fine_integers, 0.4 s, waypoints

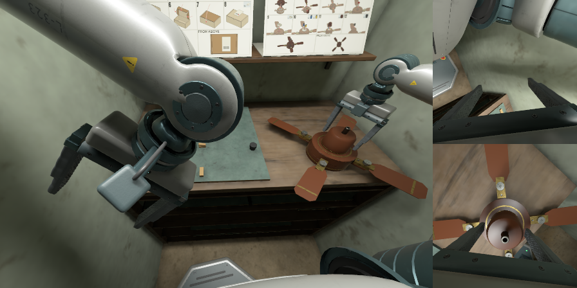R 475 -586 118, 0 0 -100, -94 -35 0, 112. L 276 147 290, 2 71 -70, 30 67 68, 128. Base. Camera 133 -19 554, 67 -13 -73, -19 -98 0
47514,-58647,11820,-25759,17907,-21,11250,27636,14668,28967,-4324,-27786,-11657,12800,0,0,0

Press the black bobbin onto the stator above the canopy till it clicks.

47514,-58647,16820,-25722,17994,-109,11250,27638,14742,28963,-4323,-27788,-11658,12800,-25,-22,8
